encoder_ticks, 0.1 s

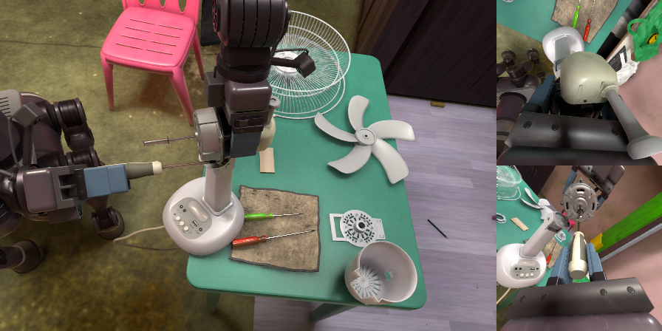R joints 71 6 -74 78 -37 -6 42, 528 334 1023, 21 98 -4, 54 -8 84, 25. L joints 65 102 -73 104 104 -60 94, 531 516 1053, 19 -11 -98, 96 -18 20, 74. Torso joints 247. Camera 788 368 1447, -42 30 -86, 43 90 10
2854,2115,1206,2933,1625,1977,2528,25,2791,3210,1221,3231,3230,1369,3121,74,247

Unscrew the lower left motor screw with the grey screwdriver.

2890,2122,1168,2929,1409,1947,2450,0,2790,3209,1224,3230,3261,1370,3093,65,247
